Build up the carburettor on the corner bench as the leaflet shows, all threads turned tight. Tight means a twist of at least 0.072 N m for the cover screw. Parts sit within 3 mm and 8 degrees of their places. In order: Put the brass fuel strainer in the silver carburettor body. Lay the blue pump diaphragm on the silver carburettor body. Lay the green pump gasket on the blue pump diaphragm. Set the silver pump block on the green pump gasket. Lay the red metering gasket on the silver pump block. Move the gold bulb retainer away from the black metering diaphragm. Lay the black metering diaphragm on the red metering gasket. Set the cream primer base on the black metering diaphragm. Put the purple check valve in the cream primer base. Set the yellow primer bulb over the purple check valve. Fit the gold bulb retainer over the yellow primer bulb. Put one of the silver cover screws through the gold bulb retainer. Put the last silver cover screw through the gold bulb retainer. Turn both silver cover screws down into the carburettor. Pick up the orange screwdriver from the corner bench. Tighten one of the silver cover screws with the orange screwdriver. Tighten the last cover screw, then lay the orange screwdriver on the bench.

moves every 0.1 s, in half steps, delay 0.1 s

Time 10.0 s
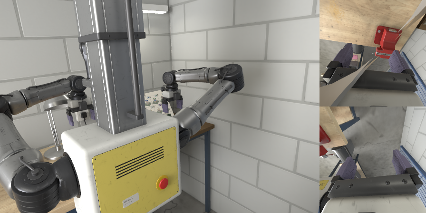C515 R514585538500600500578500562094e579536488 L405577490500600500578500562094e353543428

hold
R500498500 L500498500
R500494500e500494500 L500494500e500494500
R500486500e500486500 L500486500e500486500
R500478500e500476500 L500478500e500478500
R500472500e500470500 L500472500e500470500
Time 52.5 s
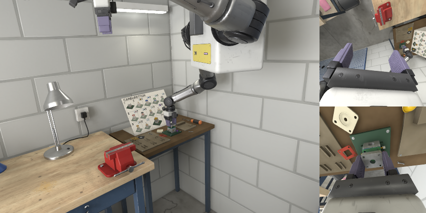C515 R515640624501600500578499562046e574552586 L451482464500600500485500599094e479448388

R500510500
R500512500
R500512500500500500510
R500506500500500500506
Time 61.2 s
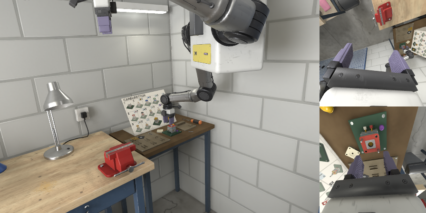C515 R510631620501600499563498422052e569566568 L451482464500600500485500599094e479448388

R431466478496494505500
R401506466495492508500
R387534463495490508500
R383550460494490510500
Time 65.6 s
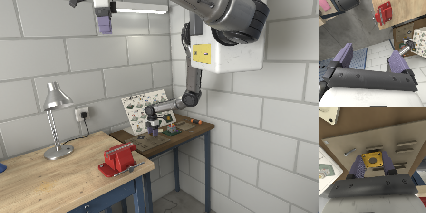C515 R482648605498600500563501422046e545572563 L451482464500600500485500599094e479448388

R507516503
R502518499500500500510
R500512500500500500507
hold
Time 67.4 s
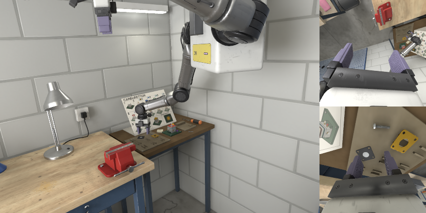C515 R462645607500600500597500476056e529566573 L451482464500600500485500599094e479448388

R491502501
hold
hold
R497512499
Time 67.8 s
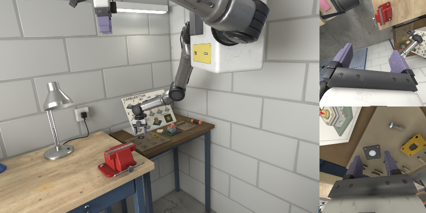C515 R458645607500600500599500488056e525564573 L451482464500600500485500599094e479448388

R497524499
R499528498
R500524500
R500522500
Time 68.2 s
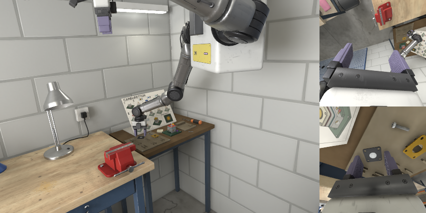C515 R458649607500600500599500487056e521564573 L451482464500600500485500599094e479448388

R499520498
R502514499
hold
R501504502500500500484
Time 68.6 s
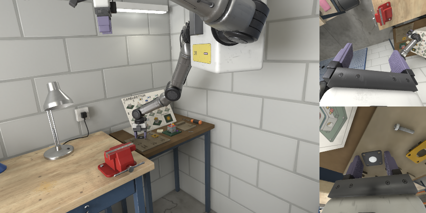C515 R458653607500600500599500487056e518563572 L451482464500600500485500599094e479448388

hold
hold
R501506502
hold
hold
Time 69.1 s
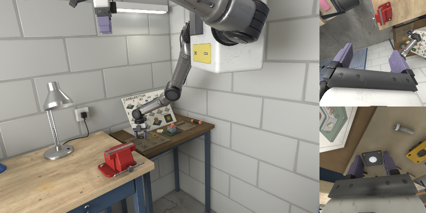C515 R458653607500600500599500487048e518563572 L451482464500600500485500599094e479448388

hold
hold
R502506499500500500492
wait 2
R518486503500494500500
R538470510500484500500
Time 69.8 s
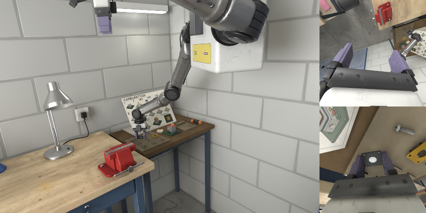C515 R458653607500600500599500487046e518563572 L451482464500600500485500599094e479448388

R577460524500470500500
R604458533500458500500
R623460538500452500500
R626462539500450500500
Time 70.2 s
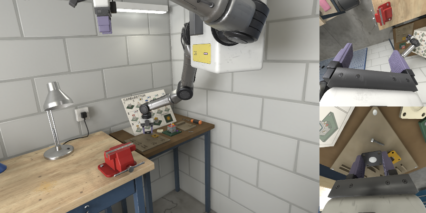C515 R474645612500600501599500511046e537564577 L451482464500600500485500599094e479448388

R624460540498450501500
R624462540499448498500
R621462539499450498500
R612468536500454500500e596436536
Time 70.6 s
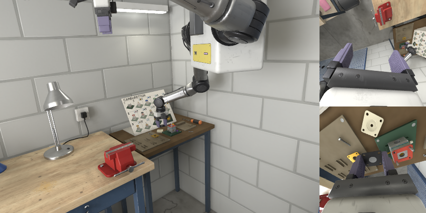C515 R500637620500600500589500545046e563556586 L451482464500600500485500599094e479448388

R583488525500468500500
R548512513500480500500
R516516504
hold
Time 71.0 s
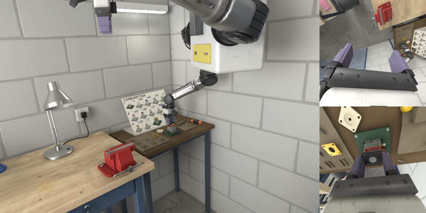C515 R514636624500600500578500563046e576548591 L451482464500600500485500599094e479448388

hold
hold
R499502498
R499504498498500501500
R499508498
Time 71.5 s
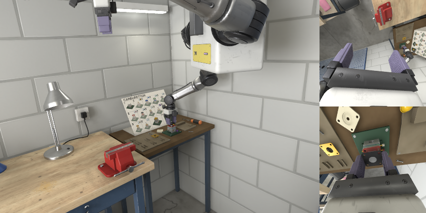C515 R515636624500600500578500563046e576548591 L451482464500600500485500599094e479448388

R499510498
R499512498
R499512498
R499512498
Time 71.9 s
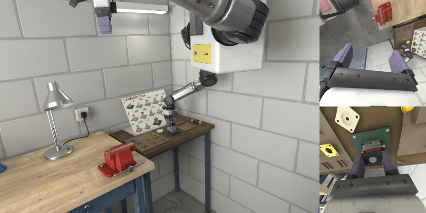C515 R515637624500600500578501562046e575549590 L451482464500600500485500599094e479448388

R499510498
R499510498498500501510
R499508498498500501506
hold
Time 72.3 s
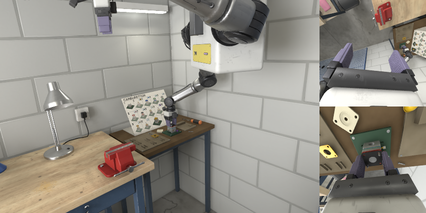C515 R515640624499600499578501562046e574550590 L451482464500600500485500599094e479448388

hold
hold
hold
hold
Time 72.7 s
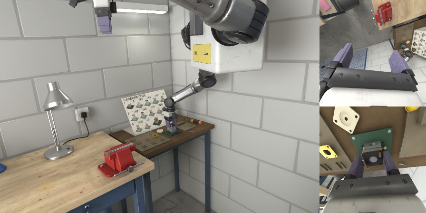C515 R514640624499600499578502563052e574550589 L451482464500600500485500599094e479448388

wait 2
R500470500
R497442502500498500504
R486428508502486499500
R469440514500470500500
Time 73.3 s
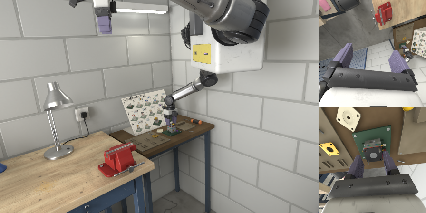C515 R514635624499600499578502563052e577547591 L451482464500600500485500599094e479448388

R437486524500442500500
R410538533500420500500
R400568536503412501500
R413572533503420501500
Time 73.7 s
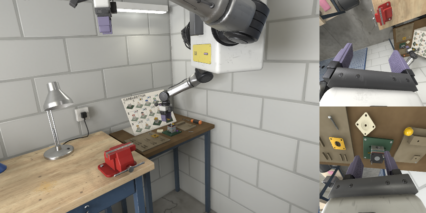C515 R503631628500600499550501587056e567544598 L451482464500600500485500599094e479448388

R448570522502450499500
R477560509500478500500
R499538498
R503516498
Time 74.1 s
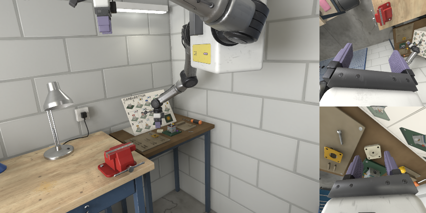C515 R491644634500600500515500599056e545550596 L451482464500600500485500599094e479448388

hold
hold
hold
hold
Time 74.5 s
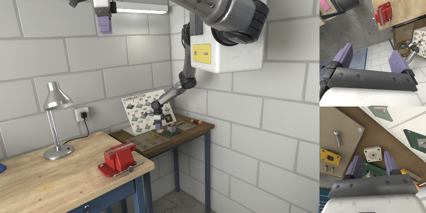C515 R491647633500600500514500599056e543551595 L451482464500600500485500599094e479448388

R502512499
R504522500
R503528498
R500524500
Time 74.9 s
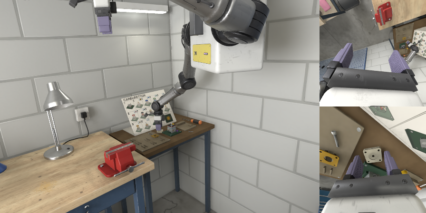C515 R492649633500600499514501599056e542552594 L451482464500600500485500599094e479448388

R498522501
R500520500
hold
hold
